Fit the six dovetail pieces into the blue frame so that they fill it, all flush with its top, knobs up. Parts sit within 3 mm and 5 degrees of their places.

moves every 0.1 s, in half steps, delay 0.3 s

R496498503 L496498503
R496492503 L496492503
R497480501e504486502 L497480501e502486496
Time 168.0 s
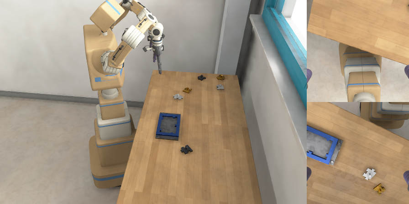C539 R505716606500600500477500597126t500426646i500574647e473647561 L499733680500600500524500403126t500575646i500426647e458655720

R497464501e504468500 L496466500e502470496
R497450501e504456502 L496452500e501456498
R496442503e499450506 L496442503e496452494
R496442503e499452506 L496442503e496452494
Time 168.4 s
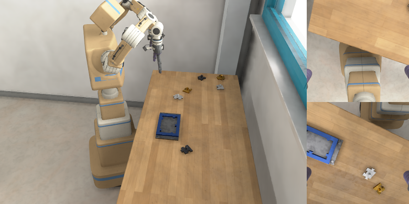C539 R505713606500600500476500597126t500426646i500574647e473644561 L499730680500600500524500403126t500575646i500426647e458652720

R496450503e503456504 L496452503e500456496
R496456503e504458502 L497456501e502458496
R497454501e504456502 L497454501e502458496
R497452501e503454504 L496450503e501456498
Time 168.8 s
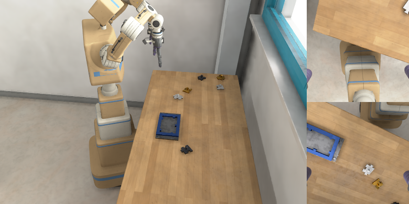C539 R505702606500600500477500597126t500426646i500574647e473634561 L498719680500600500524500403126t500575646i500426647e457642719

R495454502e504458502 L496456503e503458499
R496464503e510462498 L496466503e506464501
R496480503e510478498 L496480503e506478501
L497492501
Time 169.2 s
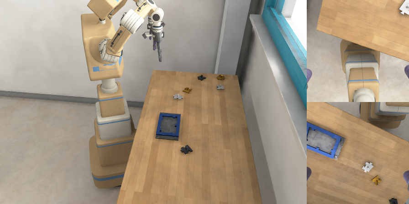C539 R505693606500600500476500597126t500426646i500574647e473625561 L499710680500600500524500403126t500575646i500426647e457633719

hold
hold
hold
hold
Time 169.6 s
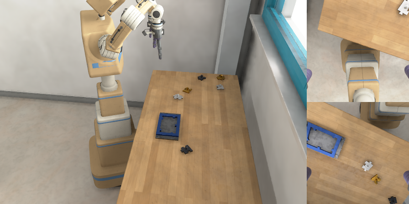C539 R505691606499600500476500597126t500426646i500574647e474622561 L499708680500600500524500403126t500575646i500426647e458630719

B500500497
L496498503 B501501492
B502501484
B503502476
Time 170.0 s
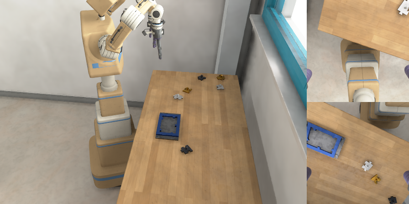C539 R505691606500600500477500597126t500426646i500574647e474622561 L499708680500600500523500403126t500575646i500426647e458630719

B504502469
B505503462
B506503454
B507503448
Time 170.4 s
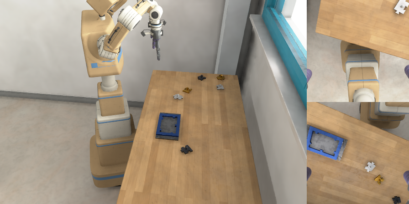C539 R503691601500600500483500599126t500426646i500574647e469622558 L501708675500600500517500402126t500575646i500426647e463630717

B508504442
B508504437
B509505431
B510505425
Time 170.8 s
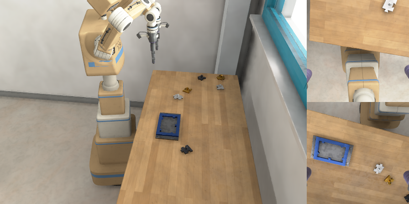C539 R497691591500600500497500600126t500426646i500574647e457622553 L505708665500600500503500400126t500575646i500426647e474630712

B510505422
B511505419
B511505417
B511505414
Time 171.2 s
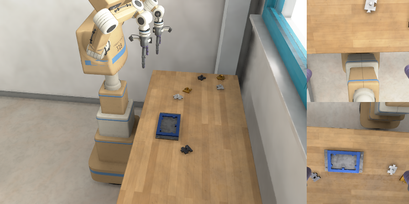C539 R485691579500600500518500598126t500426646i500574647e438622550 L509708649500600500482500402126t500575646i500426647e488630701

B511506412
B512506411
B512506410
B512506410
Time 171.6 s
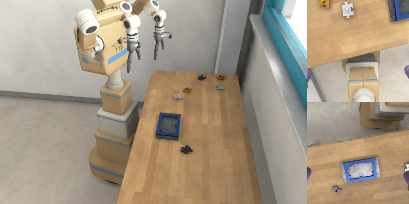C539 R468691567500600500541500591126t500426646i500574647e416622550 L509708629500600500459500409126t500575646i500426647e501630685

B511505413
B511505415
B511505416
B511505420
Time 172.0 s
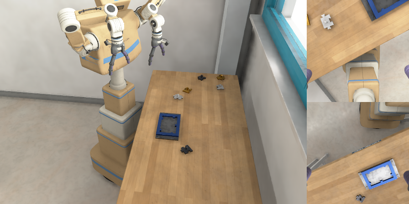C539 R449691560500600500563500578126t500426646i500574647e394622557 L504708610500600500437500422126t500575646i500426647e510630666

B511505422
B509505428
B509505432
B508504437
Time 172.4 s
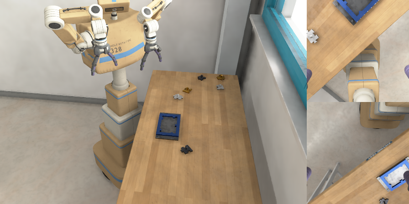C539 R430691557500600500579500561126t500426646i500574647e376622567 L494708593500600500421500439126t500575646i500426647e514630646

B508504442
B506503449
B506503455
B505503463
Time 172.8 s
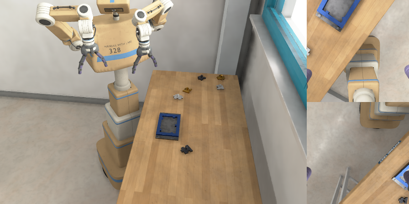C539 R415691559500600500589500546126t500426646i500574647e363622579 L485708582500600500411500454126t500575646i500426647e514630631

B504503469
B503502477
B502501485
B501500492
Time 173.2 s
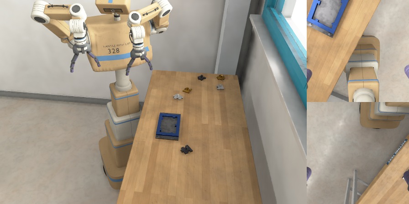C539 R406691561500600500594500535126t500426646i500574647e357622587 L478708577500600500406500465126t500575646i500426647e512630622

hold
hold
hold
L503500504500498500500t500498500i500502500
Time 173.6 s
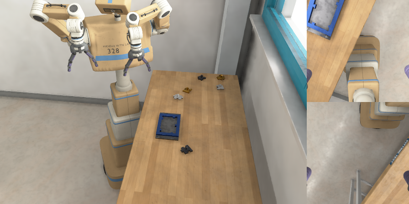C539 R403691562500600500595500533126t500426646i500574647e355622589 L476708575500600500406500467126t500575646i500426647e512630619

L505504504500492500500t500488500i500512500
L506512507500484500500t500488500i500512500
L510520511500474500500t500489500i500511500
L516530517500468500500t500493500i500511500
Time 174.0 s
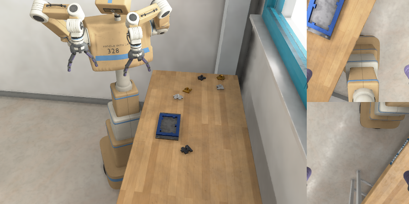C539 R403691562500600500595500533126t500426646i500574647e355622589 L476708575500600500406500465125t500571646i500430647e512630619

L524540520500464500500t500494500i500511500e537514491
L532544526500464500500t500495500i500511500e545514495
L541544535500464500500t500494500i500511500
L550544544500464500500t500493500i500511500
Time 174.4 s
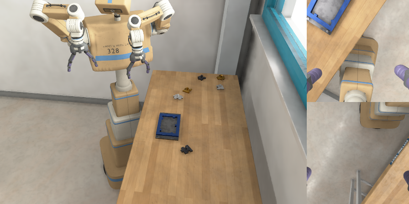C539 R403691562500600500595500533126t500426646i500574647e355622589 L479714577500600500416500446097t500558647i500445647e518633617

L559544548500464500500t500492500i500511500
L567546554500462500500t500492500i500511500
L574546559500464500500t500492500i500512500
L578546564500464500500t500492500i500512500
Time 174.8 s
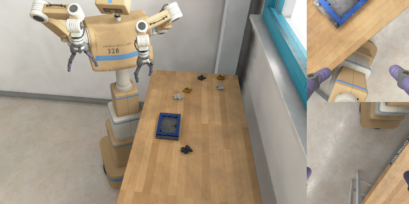C539 R403691562500600501595500533126t500426646i500574647e355622589 L489724585500600500432500427076t500550646i500457647e531638617

L584544566500464500500t500493500i500512500
L586546570500464500500t500489500i500512500e582528541
L587544568501464498500t500488500i500506500
L586544570503464499500t500488500i500506500
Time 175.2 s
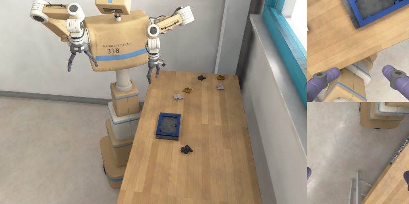C539 R403691562500600501595500533126t500426646i500574647e355622589 L504734597500600499454499411053t500541646i500471647e549644622

L586544570503464499500t500488500
L585544567500464500500t500494498i500512496
L587546568500464500500t500495500i500501500
L586546570501464498500i500499500e561538591
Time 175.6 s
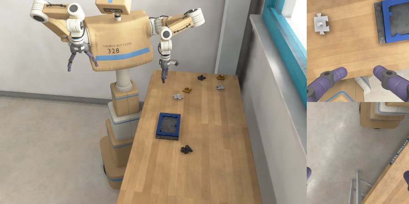C539 R404691562500600500595500533126t500426646i500574647e355622589 L522744611500600500478500403031t500526647i500479647e566651633

L584544569501464498500e547528598
L585544567501462498500t500499500e543538609
L585544567501464498500
L585544567499464497500
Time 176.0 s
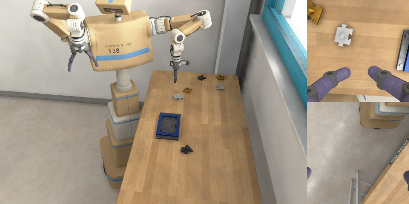C539 R404691562500600501595500533126t500426646i500574647e355622589 L540754625499600500504500400024t500522646i500481646e579660653

L585544567499464497500
L584544566501464498500
L585544567501464498500e482566613
L589546569501462498500e475546599
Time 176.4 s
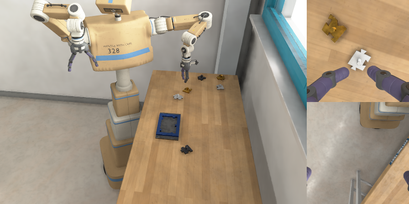C539 R404691562500600500595500533126t500426646i500574647e355622589 L558764639499600500530500404025t500521646i500480646e584674680

L587542568500464496500e475512577
L588538571500464496500e479492559
L588532566500464496500e480490546
L592524568499462497500e483498536
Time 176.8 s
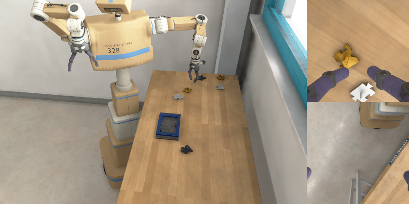C539 R404691562500600500595500533126t500426646i500574647e355622588 L575774653498600500553501415025t500521646i500480646e579684701

L587512564499464497500e484502528
L588504566501464498500
L584500565501464498500
L584498565501464498500
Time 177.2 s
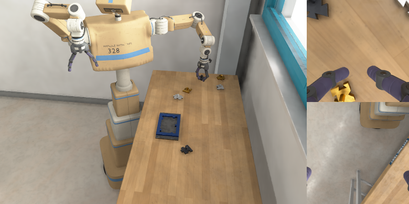C539 R404691562500600500595500533126t500426646i500574647e355622588 L593780667499600500573501432025t500521646i500480646e575683710

L582496561500464496500
L580496560500464496500
L574496559501462498500
L568496552501462498500
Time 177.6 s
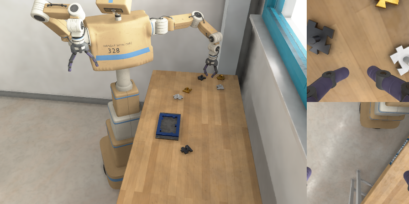C539 R404691562500600500595500533126t500426646i500574647e355622588 L611780681499600500588501453025t500521646i500480646e575682710

L560496546501462498500
L550496539501464498500
L542496533501464498500
L534496527501464498500
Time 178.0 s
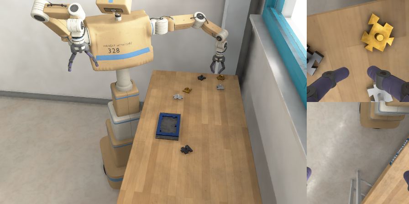C539 R404691562500600500595500533126t500426646i500574647e355622588 L625780692499600500598501478025t500521646i500480646e579683702

L524496520501464498500
L515496514501466498500
L508496511501470498500
L502496505501480498500
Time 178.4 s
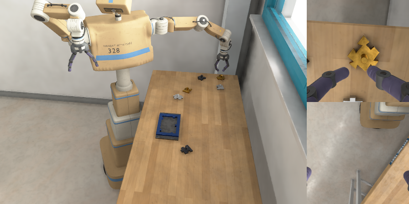C539 R404691562500600500595500533126t500426646i500574647e355622588 L633780698499600500600501503025t500521646i500480646e582684694

L498496504500488500500
hold
hold
hold
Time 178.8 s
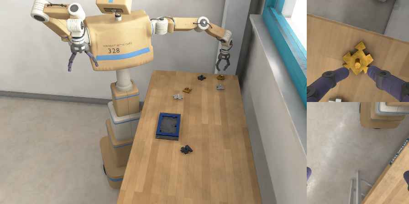C539 R404691562500600500595500533126t500426646i500574647e355622588 L634780699500600500598500519025t500521646i500480646e582685692

L497496501
Lt500499500i500501500
L496500498t500495498i500506498
L497508496t500499500i500501500
L497524492t500495498i500507498
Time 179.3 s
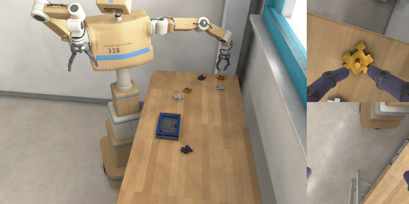C539 R404691562500600500595500533126t500426646i500574647e355622588 L634780699500600500598500519024t500521646i500480646e582685692

L498538490t500502501i500498501
L497546492t500497499i500505499
L497544496t500501501i500497501
L496530500i500498501
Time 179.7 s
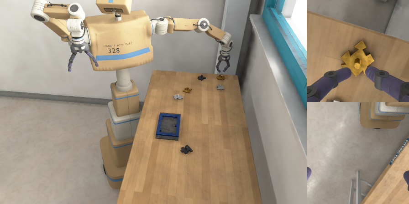C539 R404691562500600500595500533126t500426646i500574647e355622588 L635785697499600500598501519016t500517645i500485645e582687690

L495514502
L497504501
hold
hold
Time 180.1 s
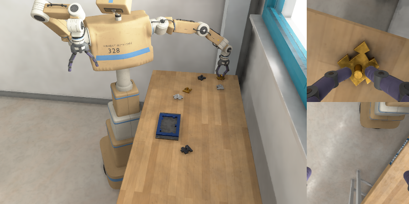C539 R404691562500600500595500533126t500426646i500574647e355622588 L634792697499600500598501519019t500518646i500483646e582691688

hold
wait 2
L496492500
L496490500
hold
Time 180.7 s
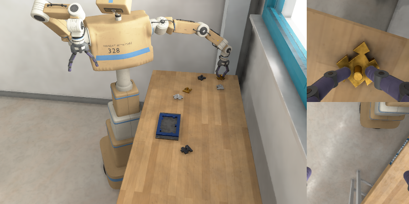C539 R404691562500600500595500533126t500426646i500574647e355622588 L635793697500600500598500519019t500518646i500482647e582692688

hold
L496496500
hold
hold
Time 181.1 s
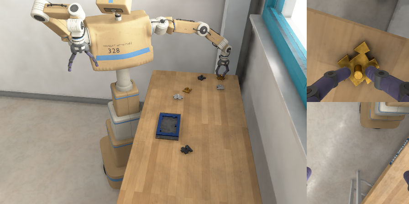C539 R404691562500600500595500533126t500426646i500574647e355622588 L634792697500600500598500519019t500518646i500482647e582691688

L497498501t500498500i500502500
Lt500495500i500505500
hold
Lt500495500i500505500
